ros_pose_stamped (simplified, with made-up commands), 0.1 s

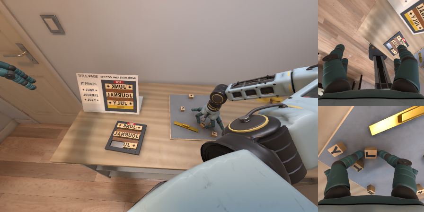R 247 -466 35, 0 0 -100, 98 19 0, 32, tips 19 -24 131, 19 24 131, -19 94 113, -19 -94 114. L 563 169 382, 0 0 -100, 0 -100 0, 112, tips 19 66 131, 19 -66 131, -19 -66 131, -19 66 131. Base. Head -36 50. Camera 115 -47 602, 52 -38 -77, -59 -81 0
right_pose: {position: {x: 0.2467, y: -0.4665, z: 0.0345}, orientation: {x: -0.638, y: -0.770, z: 0.001, w: 0.002}}
right_gripper: {position: 0.0322}
right_thumb: {thumb_x: 0.0186, thumb_y: -0.0241, thumb_z: 0.1314}
right_index: {index_x: 0.0186, index_y: 0.0243, index_z: 0.1314}
right_middle: {middle_x: -0.0186, middle_y: 0.0940, middle_z: 0.1135}
right_ring: {ring_x: -0.0186, ring_y: -0.0940, ring_z: 0.1135}
left_pose: {position: {x: 0.5634, y: 0.1689, z: 0.3816}, orientation: {x: -1.000, y: 0.000, z: 0.001, w: 0.001}}
left_gripper: {position: 0.1117}
left_thumb: {thumb_x: 0.0186, thumb_y: 0.0661, thumb_z: 0.1310}
left_index: {index_x: 0.0186, index_y: -0.0661, index_z: 0.1310}
left_middle: {middle_x: -0.0186, middle_y: -0.0661, middle_z: 0.1310}
left_ring: {ring_x: -0.0186, ring_y: 0.0661, ring_z: 0.1310}
base: {forward: 0.0000, left: 0.0000, turn_left: 0.000}
head: {pan: -0.629, tilt: 0.873}

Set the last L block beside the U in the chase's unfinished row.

right_pose: {position: {x: 0.2468, y: -0.4666, z: 0.0343}, orientation: {x: -0.638, y: -0.770, z: 0.001, w: 0.002}}
right_gripper: {position: 0.0237}
right_thumb: {thumb_x: 0.0186, thumb_y: -0.0181, thumb_z: 0.1314}
right_index: {index_x: 0.0186, index_y: 0.0183, index_z: 0.1314}
right_middle: {middle_x: -0.0186, middle_y: 0.0942, middle_z: 0.1133}
right_ring: {ring_x: -0.0186, ring_y: -0.0942, ring_z: 0.1133}
left_pose: {position: {x: 0.5637, y: 0.1685, z: 0.3814}, orientation: {x: -1.000, y: 0.000, z: 0.000, w: 0.000}}
base: {forward: 0.0000, left: -0.0001, turn_left: 0.001}
